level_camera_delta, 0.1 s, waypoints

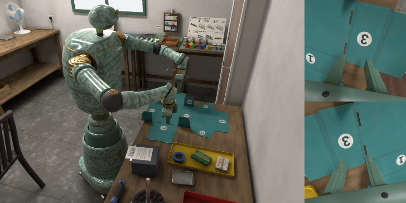R 89 720 961, 7 96 26, 27 -27 92, 36. L 174 717 1263, -7 96 -27, 26 28 92, 36. Base. Camera 794, 0 53 85, 100 0 0

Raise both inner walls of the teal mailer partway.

R482505468493500502500 L500506537507500499500 B500500500
